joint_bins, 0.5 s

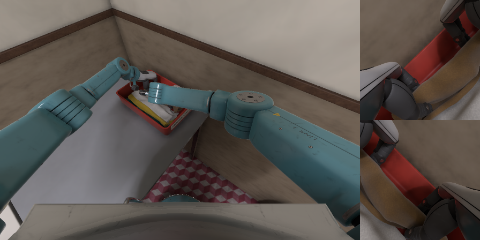R joints 73 -11 -93 51 27 -82 106, 588 26 24, 11 -2 -99, 84 -54 10, 14, tips 15 18 125, 24 48 125, 4 47 126. L joints 69 13 -56 31 85 -46 -46, 677 138 24, 4 -10 -99, -71 70 -10, 3, tips 16 -28 124, 22 -46 124, 4 -45 125. Torso joints 292. Base. Head 0 57. Camera 143 0 554, 54 0 -84, 0 -100 0

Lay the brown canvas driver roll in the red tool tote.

128 128 126 131 125 125 132 35 127 124 131 129 149 132 128 144 130 125 131 129 133 129 130 128 33 127 134 132 129 108 133 128 113 131 128 128 128 128 128 128
